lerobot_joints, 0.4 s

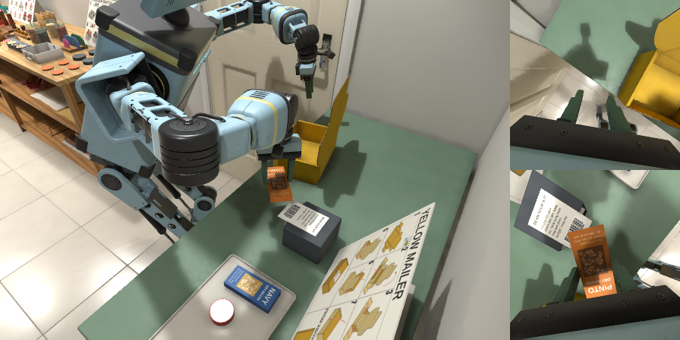R joints 132 54 -109 124 -89 84 -35, 422 -253 137, 1 -10 -100, -97 -24 1, 57. L joints 128 51 -103 109 -92 77 -129, 518 246 154, 16 -2 -99, -13 -99 0, 42. Torso joints 402. Base. Camera 438 -924 715, -9 77 -64, 99 11 0
{"right_j1.pos": 131.6, "right_j2.pos": 53.6, "right_j3.pos": -108.7, "right_j4.pos": 123.8, "right_j5.pos": -89.4, "right_j6.pos": 84.4, "right_j7.pos": -35.1, "right_grip.pos": 52, "left_j1.pos": 128.4, "left_j2.pos": 50.9, "left_j3.pos": -103.4, "left_j4.pos": 109.4, "left_j5.pos": -92.1, "left_j6.pos": 77.3, "left_j7.pos": -128.9, "left_grip.pos": 38, "t1.pos": 401.9, "forward.pos": 0.0, "left.pos": 0.0, "turn_left.pos": 0.0}

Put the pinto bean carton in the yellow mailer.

{"right_j1.pos": 127.7, "right_j2.pos": 34.1, "right_j3.pos": -104.9, "right_j4.pos": 113.6, "right_j5.pos": -88.7, "right_j6.pos": 82.1, "right_j7.pos": -52.2, "right_grip.pos": 40, "left_j1.pos": 128.0, "left_j2.pos": 50.9, "left_j3.pos": -103.7, "left_j4.pos": 109.3, "left_j5.pos": -92.4, "left_j6.pos": 76.9, "left_j7.pos": -128.9, "left_grip.pos": 38, "t1.pos": 404.9, "forward.pos": 0.0, "left.pos": 0.0, "turn_left.pos": 0.0}
